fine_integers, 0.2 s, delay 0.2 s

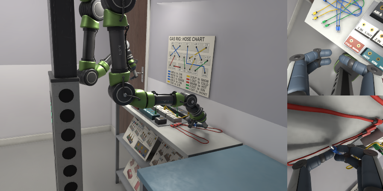R 569 -167 874, 40 58 -71, -57 77 30, 2, tips 0 -11 130, 12 12 131, -12 4 129. L 358 339 1060, 11 33 -94, 48 -84 -24, 16, tips 0 17 129, 12 -16 131, -12 -16 130. Base. Camera -215 -1118 1334, 41 88 -24, 91 -42 3
56933,-16660,87368,-6315,23819,6547,209,0,-1111,12961,1151,1201,13078,-1151,414,12941,35769,33887,106017,-27470,-6857,-2674,1584,0,1709,12930,1152,-1582,13052,-1152,-1587,13046,0,0,0

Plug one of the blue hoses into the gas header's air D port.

55868,-19640,92629,-7078,25032,5704,0,0,-611,12661,1152,501,12678,-1151,89,12785,35771,33887,106012,-27472,-6856,-2672,1577,0,1704,12935,1152,-1656,13025,-1151,-1579,13053,2,-6,0
